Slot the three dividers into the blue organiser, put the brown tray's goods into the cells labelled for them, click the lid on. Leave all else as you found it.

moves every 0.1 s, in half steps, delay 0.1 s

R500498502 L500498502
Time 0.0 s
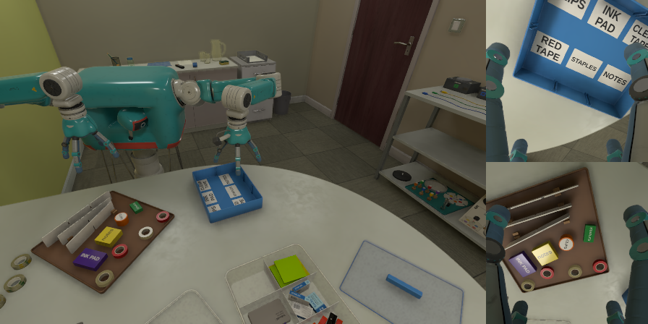C534 R390600410500600500600500504126t500427623i572500623m500572623r428500623e319558422 L499615427501600499400501496126t500573623i573500623m500427623r427500623e529574492

B500500497
B500500490
B500500478
R498496502 L498496500 B500500466
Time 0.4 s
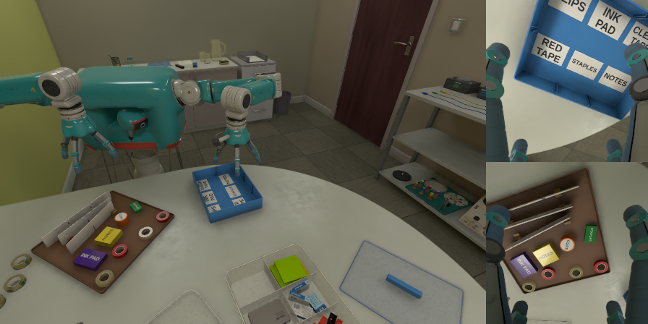C534 R388600409500600500600500501126t500427623i572500623m500572623r428500623e318558424 L497615424501600499400501499126t500573623i573500623m500427623r427500623e529573489

B500498457
R498498498 L498498498 B500497450
B500496442
R498498500 B500494435
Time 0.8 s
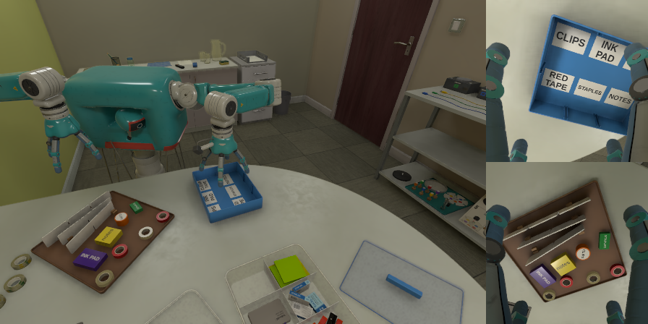C534 R376600409500600500599500489126t500427623i572500623m500572623r428500623e310558430 L487615410500600499401500511126t500573623i573500623m500427623r427500623e527574474

L500498500 B500492430
B500490425
B500488422
L498498500 B501485420
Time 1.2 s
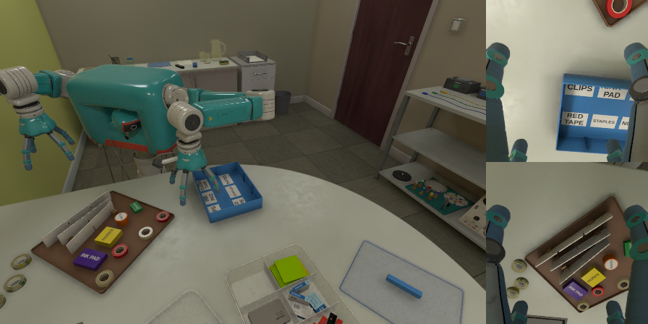C534 R354599414500600500594500466126t500427623i572500623m500572623r428500623e293558452 L461615388500600499406500534126t500573623i573500623m500427623r427500623e514574437

R498498500 B502483421
B502480424
B501478431
B501475438
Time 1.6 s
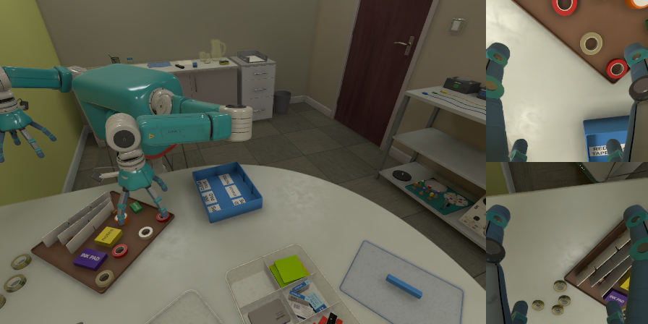C534 R332600422500600500583500444126t500427623i572500623m500572623r428500623e283558473 L431615371500600499417501556126t500573623i573500623m500427623r427500623e494574405

B501472442
B501470448
B500469457
B499466468
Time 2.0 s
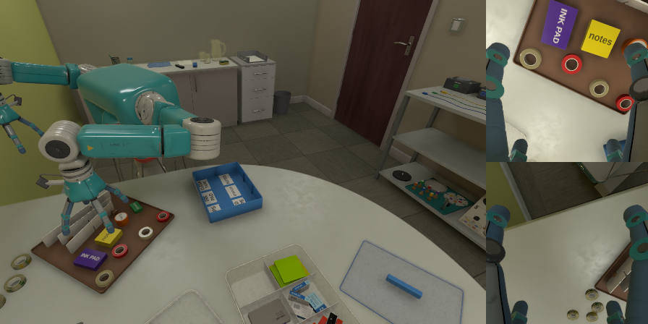C534 R318600430500600500572500431126t500427623i572500623m500572623r428500623e278558489 L406615363500600499428501569126t500573623i573500623m500427623r427500623e474574386

L504496501 B499465474
B498464480
R500498500 B498462492
L504498501
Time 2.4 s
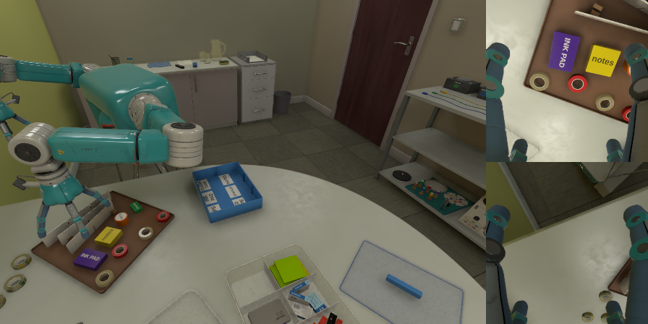C534 R314600433500600500568500427126t500427623i572500623m500572623r428500623e277558494 L399615361500600499432501573126t500573623i573500623m500427623r427500623e468574381

R504496501
hold
hold
B500500500
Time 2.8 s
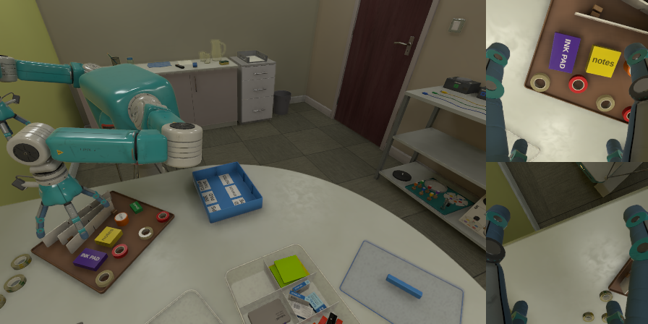C534 R314600433500600500568500427126t500427623i572500623m500572623r428500623e277558494 L398615361500600499432501573126t500573623i573500623m500427623r427500623e467574380

R502490502e500504498 L500490502
R502478500e499506494 L502478500e502480502
R499462506e497498496 L496462501e495476495
R500448510498502500500e500484500 L496448503498502500500e493466493
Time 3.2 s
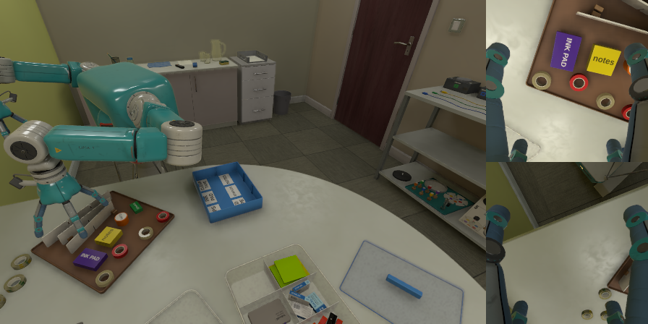C534 R313595432500600500568500427126t500427623i572500623m500572623r428500623e277558493 L398611361500600499432501573126t500573623i573500623m500427623r427500623e467570380

R501444504e505478495 L498444502e495460497
R502442500e511474492 L502442502500500500500e500456500
R502450500e509474494 L504450501e502456502
R502456500500498500500e507474495 L506456501e503458504
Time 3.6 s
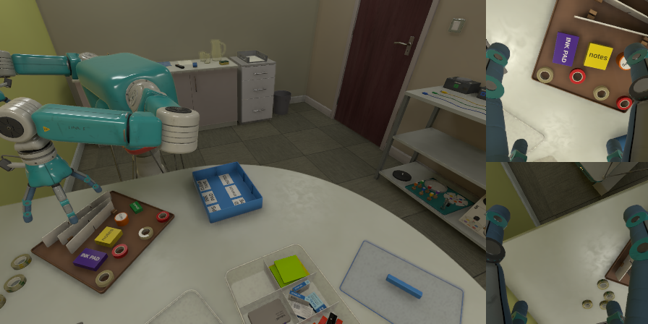C534 R314583433500600499567500426126t500427623i572500623m500572623r428500623e279552493 L398599361500600499432501574126t500573623i573500623m500427623r427500623e466561380

R502462498e507478495 L506462501500498500500e505464503
R502462500e507478495 L502462502e502466502
R502466500e507482495 L500464502e500468500
R500474502e505490495 L500472502e498472498
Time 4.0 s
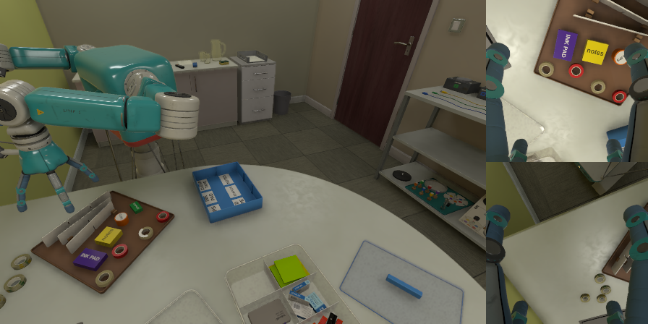C534 R314576433500600499568500427126t500427623i572500623m500572623r428500623e280548492 L398591361500600499432501573126t500573623i573500623m500427623r427500623e467553380

Re501498496 Le500482500
hold
hold
hold
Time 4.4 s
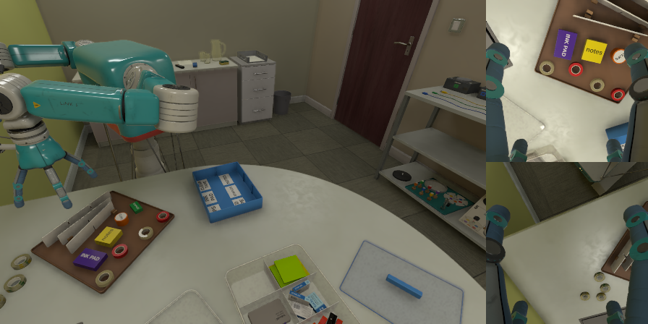C534 R314575433500600500568500427126t500427623i572500623m500572623r428500623e280548492 L398590361500600499432501573126t500573623i573500623m500427623r427500623e467551380

hold
hold
B493500504
B481499511
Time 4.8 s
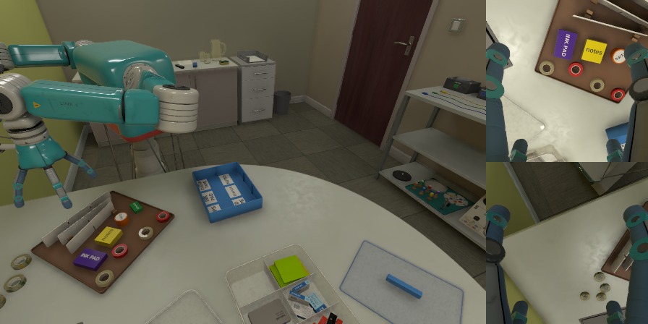C534 R314575433500600500568500427126t500427623i572500623m500572623r428500623e280547492 L398590361500600499432501573126t500573623i573500623m500427623r427500623e467551380

B468500516
B457501517
R503496504 L503496504 B448501525
B442501533
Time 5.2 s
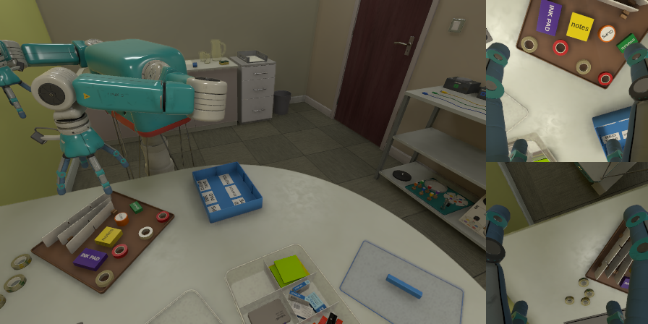C534 R331575442500600500573500431126t500427623i572500623m500572623r428500623e294547498 L421590376500600499427501568126t500573623i573500623m500427623r427500623e488551400

R504496501 L506496501 B439502537
L505496503 B438502541
B441503544
B447503542
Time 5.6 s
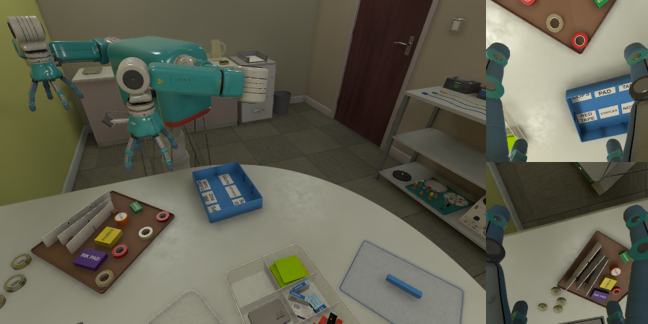C534 R352574455500600499578500437126t500427623i572500623m500572623r428500623e308547507 L446590396500600499422501563126t500573623i573500623m500427623r427500623e508551421

B457504541
B468504538
B480504534
hold
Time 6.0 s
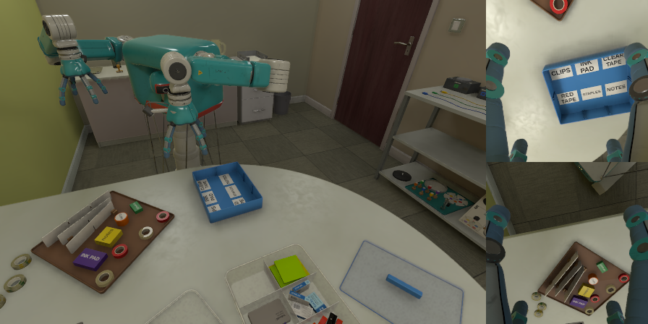C534 R368574466500600499581500442126t500427623i572500623m500572623r428500623e323547516 L465590412500600499419501558126t500573623i573500623m500427623r427500623e529551445

B499504523
B501505518
B501505520
B501506525
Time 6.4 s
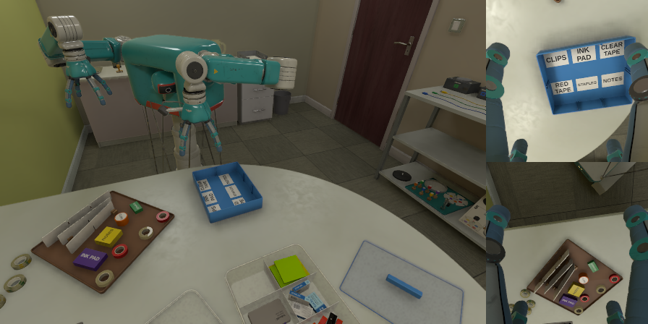C534 R372575462500600500584500446126t500427623i572500623m500572623r428500623e325547512 L472590415500600499416501554126t500573623i573500623m500427623r427500623e533551450

B501507531
B501508537
B502509543
B502510549
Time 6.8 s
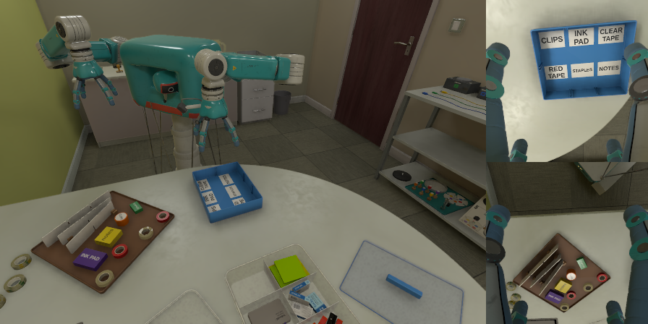C534 R382574458500600499590500457126t500427623i572500623m500572623r428500623e329547500 L487590422500600499410501543126t500573623i573500623m500427623r427500623e544551465

R502498500 B501512551
B500514556
B500515563
R502498500 L502498502 B501517567
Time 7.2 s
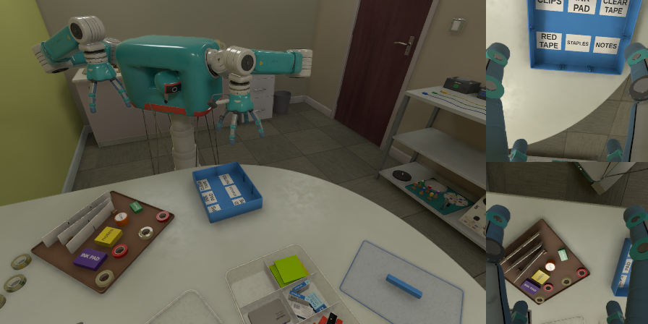C534 R397574452500600499596500473126t500427623i572500623m500572623r428500623e338547484 L507590435500600499404501527126t500573623i573500623m500427623r427500623e555551487

R502498500 B501519570
B501522568
B500524569
R500498500 B499526573
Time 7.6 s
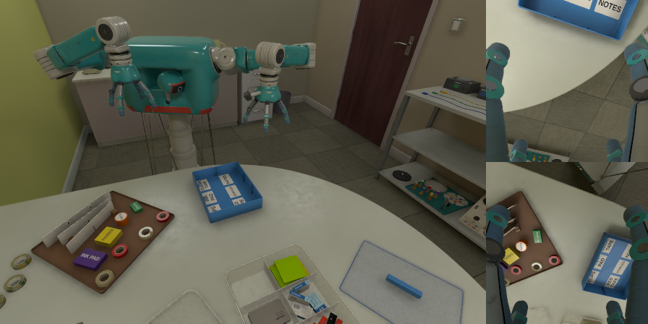C534 R419575447500600500600500496126t500427623i572500623m500572623r428500623e353547465 L529590456501600499400501504126t500573623i573500623m500427623r427500623e564550518

L502498502 B499529575
B500532577
B500534576
R502498500 B500538568
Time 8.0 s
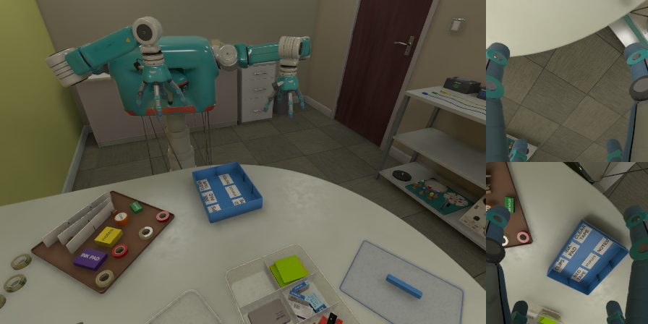C534 R441574448500600500598500519126t500427623i572500623m500572623r428500623e370547452 L546590483501600499402501481126t500573623i573500623m500427623r427500623e566550547

B499541564
L500496500 B499543563
B498546560
B498549558
